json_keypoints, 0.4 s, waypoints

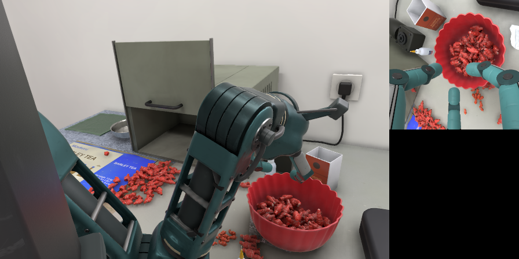R 86 -424 182, 31 -46 -83, -46 69 -56, 40, tips 0 -28 152, 25 14 153, -24 14 153. Camera -256 -140 441, 87 -30 -40, -36 -93 -7
{"arm": {"points": [48.6, -368.8, 281.2, 100.1, -444.9, 198.5, 72.4, -403.6, 164.9], "thumb": [0.0, -28.2, 152.2], "index": [24.6, 14.2, 152.7], "middle": [-24.5, 14.1, 153.0]}}

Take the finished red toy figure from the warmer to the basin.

{"done": true}
